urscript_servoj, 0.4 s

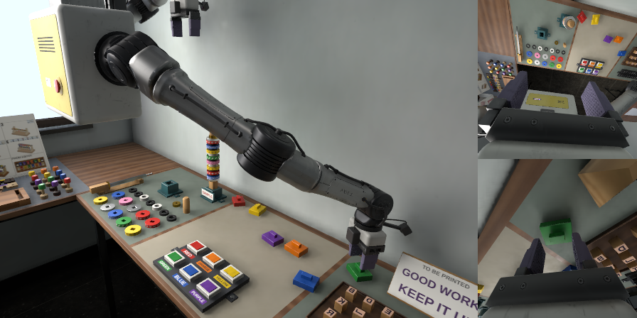R joints 31 57 -44 42 76 -64 9, 425 -683 55, 0 0 -100, -55 -83 0, 48. L joints 120 18 -78 109 124 -99 97, 340 0 638, 0 0 -100, 0 -100 0, 94. Torso joints 439. Base. Camera -303 -949 583, 65 68 -34, 73 -69 2
servoj([0.5379, 0.9924, -0.7668, 0.7302, 1.3290, -1.1204, 0.1626]) # right
rq_move(124) # right
servoj([2.0936, 0.3120, -1.3673, 1.9077, 2.1680, -1.7208, 1.6944]) # left
rq_move(0) # left
set_torso([0.439])
set_base([0.000, 0.000, 0.0000])

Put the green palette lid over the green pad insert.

servoj([0.5673, 0.9258, -0.7650, 0.5970, 1.3203, -1.0897, 0.0764]) # right
rq_move(195) # right
servoj([2.0935, 0.3108, -1.3673, 1.9071, 2.1678, -1.7199, 1.6950]) # left
